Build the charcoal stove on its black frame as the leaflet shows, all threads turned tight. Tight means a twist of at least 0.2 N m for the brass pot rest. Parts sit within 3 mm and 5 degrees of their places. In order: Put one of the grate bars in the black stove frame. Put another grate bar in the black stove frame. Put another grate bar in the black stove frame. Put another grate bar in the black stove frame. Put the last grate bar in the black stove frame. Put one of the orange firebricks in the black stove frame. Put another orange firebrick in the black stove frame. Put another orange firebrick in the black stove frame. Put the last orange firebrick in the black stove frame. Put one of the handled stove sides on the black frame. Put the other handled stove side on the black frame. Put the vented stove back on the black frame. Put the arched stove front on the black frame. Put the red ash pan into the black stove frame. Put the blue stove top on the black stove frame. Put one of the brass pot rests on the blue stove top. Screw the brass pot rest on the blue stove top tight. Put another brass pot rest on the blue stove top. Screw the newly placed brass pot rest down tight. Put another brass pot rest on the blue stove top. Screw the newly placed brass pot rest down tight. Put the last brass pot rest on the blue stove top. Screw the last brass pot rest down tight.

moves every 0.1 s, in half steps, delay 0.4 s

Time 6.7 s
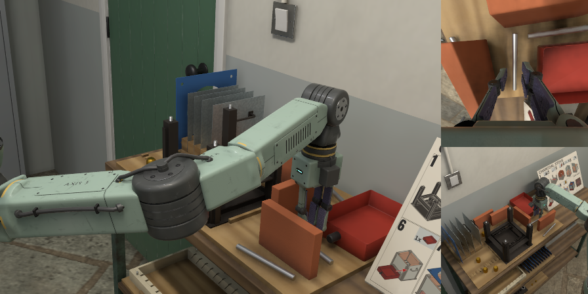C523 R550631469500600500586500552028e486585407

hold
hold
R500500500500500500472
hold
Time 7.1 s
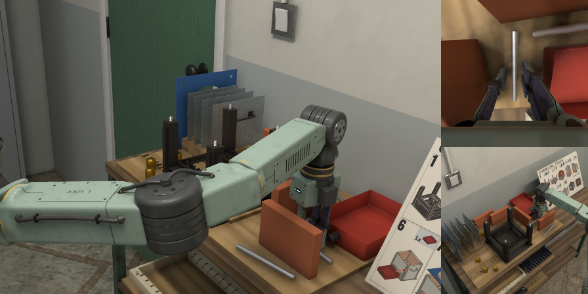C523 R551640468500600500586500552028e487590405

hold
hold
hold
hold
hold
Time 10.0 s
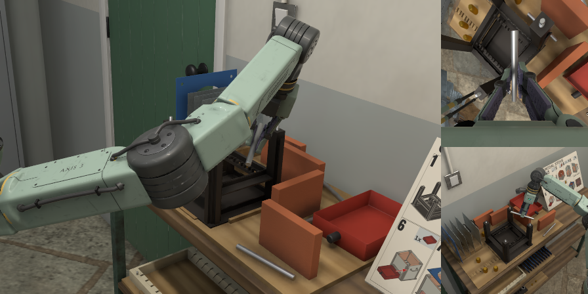C523 R522598500478592533594529482011e485575413

R459516553500530524500
R453516549500530524500
R451518545498530524500
R453524541498528524500
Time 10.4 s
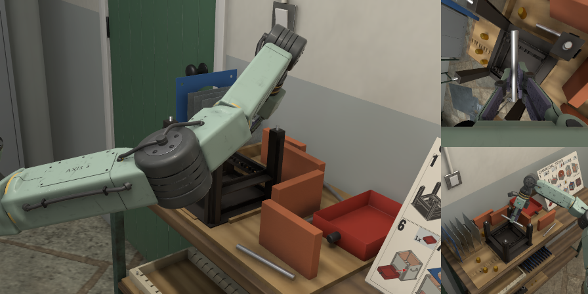C523 R515601515472587540581544461011e487578417

R456530537497524522500
R470532524499516516500
R483530511499508508500
R494518502
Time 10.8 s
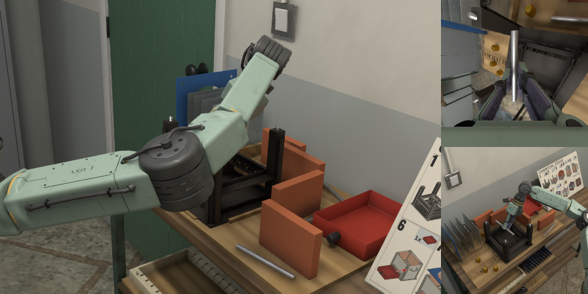C523 R506605525467582546562556444011e487580419

hold
R500500500
hold
hold
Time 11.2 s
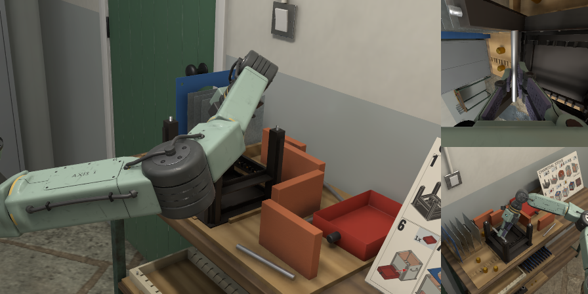C523 R499612531464579549547561436011e488583419

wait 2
R500518498502500502500
R500536498
R500542498
R498536498
R498530500
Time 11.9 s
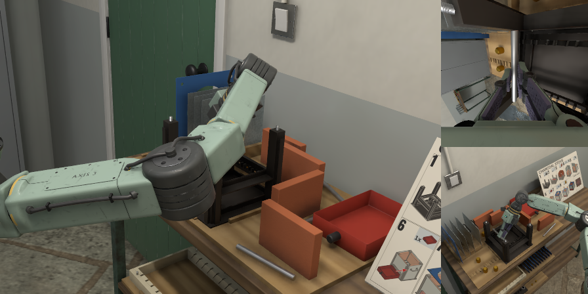C523 R498613531464579549547561436011e488584419

R500522500
hold
hold
hold
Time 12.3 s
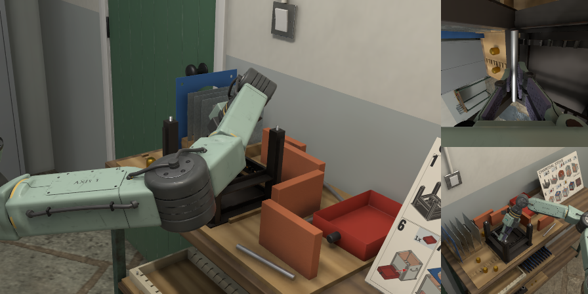C523 R498620531463578550546562437011e489588417

R500500500500500500510
R500500500500500500506
hold
hold
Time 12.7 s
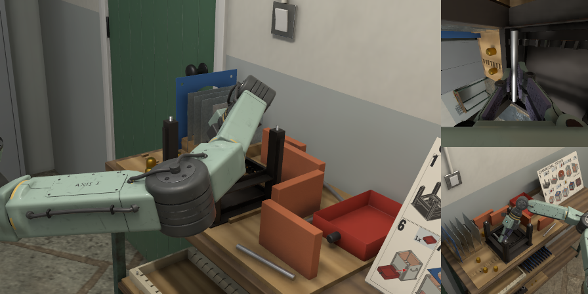C523 R498623531463578550547562437011e489590417

hold
hold
R511482485
R522462470
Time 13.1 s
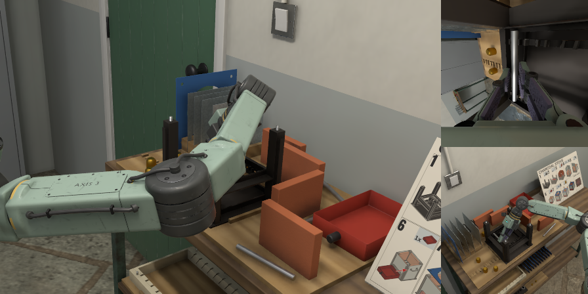C523 R498623531463578550547562437017e489589417

R529446456500496494500
R529446450501488488505
R527458448501480480500
R525472448500476476500
R523480450500472474500
